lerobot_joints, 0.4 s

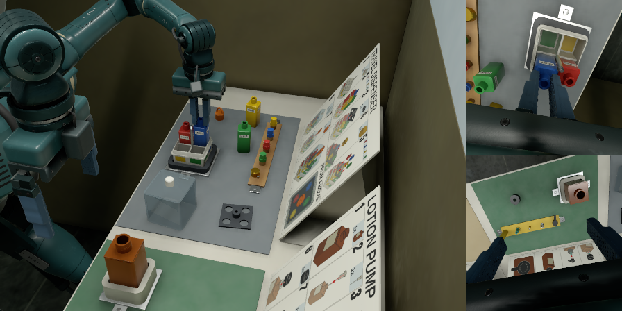R joints 155 37 -121 96 -41 99 -131, 371 -189 318, 0 0 -100, 0 100 0, 110. L joints 132 66 -123 114 -73 89 -46, 393 312 112, 0 0 -100, -100 -1 0, 15. Torso joints 261. Base. Camera 681 -582 743, -18 76 -62, 97 23 1
{"right_j1.pos": 154.8, "right_j2.pos": 37.0, "right_j3.pos": -121.2, "right_j4.pos": 96.4, "right_j5.pos": -40.9, "right_j6.pos": 99.4, "right_j7.pos": -130.9, "right_grip.pos": 100, "left_j1.pos": 131.6, "left_j2.pos": 65.9, "left_j3.pos": -122.7, "left_j4.pos": 114.5, "left_j5.pos": -73.2, "left_j6.pos": 89.2, "left_j7.pos": -45.8, "left_grip.pos": 13, "t1.pos": 260.8, "forward.pos": 0.0, "left.pos": 0.0, "turn_left.pos": 0.0}

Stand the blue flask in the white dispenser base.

{"right_j1.pos": 154.8, "right_j2.pos": 37.1, "right_j3.pos": -121.3, "right_j4.pos": 96.5, "right_j5.pos": -41.0, "right_j6.pos": 99.3, "right_j7.pos": -130.9, "right_grip.pos": 100, "left_j1.pos": 129.1, "left_j2.pos": 66.5, "left_j3.pos": -123.2, "left_j4.pos": 115.5, "left_j5.pos": -75.5, "left_j6.pos": 87.0, "left_j7.pos": -45.4, "left_grip.pos": 7, "t1.pos": 261.7, "forward.pos": -0.2, "left.pos": 0.2, "turn_left.pos": 0.0}
